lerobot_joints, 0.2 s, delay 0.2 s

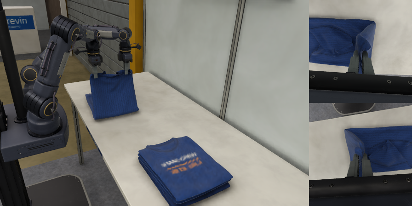R joints -33 30 15 92 -22 75 59, 374 32 257, 0 0 -100, 6 100 0, 6. L joints -15 50 26 56 -36 90 -145, 559 21 257, 0 0 -100, -5 -100 0, 7. Torso joints 502. Base. Camera 34 -1271 733, 44 78 -44, 88 -48 3
{"right_j1.pos": -33.0, "right_j2.pos": 29.6, "right_j3.pos": 14.8, "right_j4.pos": 92.3, "right_j5.pos": -21.8, "right_j6.pos": 75.2, "right_j7.pos": 58.7, "right_grip.pos": 5, "left_j1.pos": -15.0, "left_j2.pos": 50.1, "left_j3.pos": 25.9, "left_j4.pos": 55.6, "left_j5.pos": -36.3, "left_j6.pos": 90.3, "left_j7.pos": -144.9, "left_grip.pos": 6, "t1.pos": 502.1, "forward.pos": 0.0, "left.pos": 0.0, "turn_left.pos": 0.0}

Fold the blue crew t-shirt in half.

{"right_j1.pos": -33.0, "right_j2.pos": 29.5, "right_j3.pos": 14.8, "right_j4.pos": 92.5, "right_j5.pos": -21.8, "right_j6.pos": 75.2, "right_j7.pos": 58.7, "right_grip.pos": 3, "left_j1.pos": -15.0, "left_j2.pos": 50.1, "left_j3.pos": 26.0, "left_j4.pos": 55.5, "left_j5.pos": -36.3, "left_j6.pos": 90.3, "left_j7.pos": -145.0, "left_grip.pos": 4, "t1.pos": 502.1, "forward.pos": 2.5, "left.pos": 88.7, "turn_left.pos": 0.0}
